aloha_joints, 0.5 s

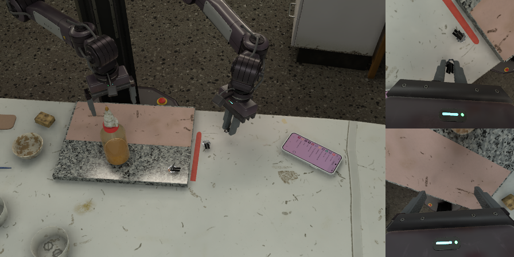R joints -9 4 -24 108 4 -98 20, 376 -98 72, 0 0 -100, 0 -100 0, 110. L joints 27 0 11 59 -52 -82 -34, 574 184 50, 5 -20 -98, -97 -25 0, 18. Torso joints 811. Camera 1297 -226 1074, -58 24 -78, 39 92 -1
[0.476, -0.001, 0.200, 1.032, -0.910, -1.423, -0.590, 0.16, -0.150, 0.077, -0.413, 1.876, 0.065, -1.708, 0.355, 1.00, 0.811]

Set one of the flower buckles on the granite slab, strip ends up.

[0.482, 0.046, 0.114, 0.936, -0.829, -1.306, -0.624, 0.16, -0.150, 0.077, -0.413, 1.876, 0.064, -1.708, 0.355, 1.00, 0.811]
